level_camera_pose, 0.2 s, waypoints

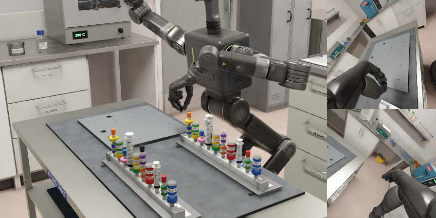R -270 261 2210, 0 100 0, -87 0 -50, 96, tips 15 -12 123, 21 106 124, 4 106 125, -13 107 122, -28 104 102. L 51 556 1601, -2 100 1, 94 2 -35, 5, tips 16 -34 124, 24 -54 125, 6 -54 125, -9 -41 58, -21 -41 52. Base. Camera 1534, -1 33 94, 100 2 0
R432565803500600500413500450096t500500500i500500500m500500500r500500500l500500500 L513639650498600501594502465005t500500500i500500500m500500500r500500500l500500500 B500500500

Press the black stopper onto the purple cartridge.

L518633639498600500598502480000t500484494i498508497m499509495r499499499l500499499
